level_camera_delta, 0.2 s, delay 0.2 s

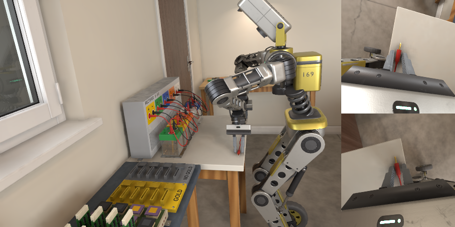R 407 564 1646, 13 90 41, 96 -1 -29, 21. L 261 564 1169, -13 91 -40, -95 0 30, 22. Base. Camera 579, -3 29 96, 99 11 0

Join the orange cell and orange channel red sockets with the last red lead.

R499501500500501500479 L500502500500500500478
